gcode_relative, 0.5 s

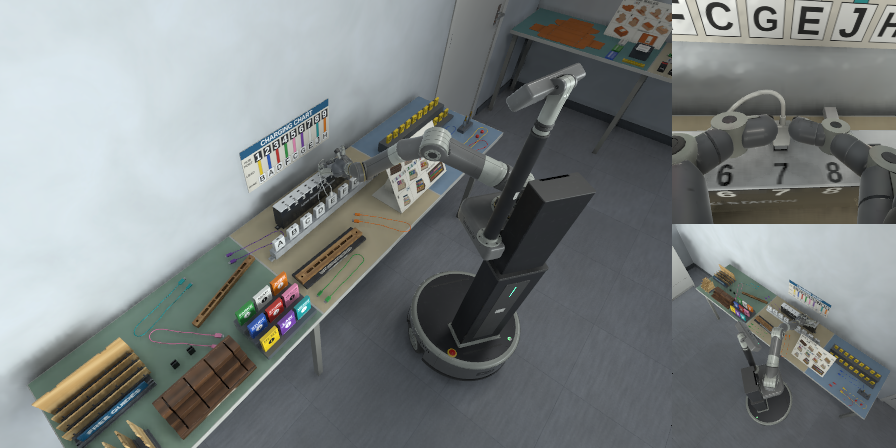R 633 646 162, 79 46 -41, 52 -86 2, 8, tips 0 -18 158, 30 123 158, 0 14 161, -30 121 159. Base. Camera -813 938 1442, 63 -15 -76, -23 -97 0

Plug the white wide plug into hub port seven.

G91 G1 X0.4 Y-0.6 Z-4.9 A0.0 B0.0 C0.0 S0.0
